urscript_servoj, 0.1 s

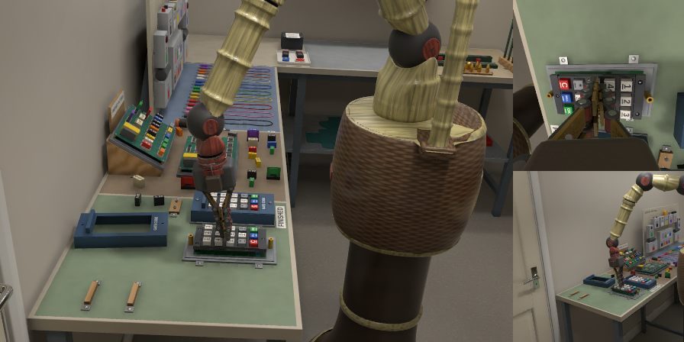R joints -35 33 36 84 8 35 -68, 453 324 73, -17 -2 -98, 98 10 -17, 0. Torso joints 383. Base. Camera 284 1449 797, 8 -89 -44, -99 -11 5
servoj([-0.6105, 0.5753, 0.6334, 1.4709, 0.1455, 0.6137, -1.1908])
rq_move(255)
set_torso([0.383])
set_base([0.000, 0.000, 0.0000])

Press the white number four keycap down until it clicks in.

servoj([-0.6018, 0.6076, 0.6266, 1.4389, 0.1412, 0.6200, -1.1953])
set_base([0.000, 0.000, 0.0001])
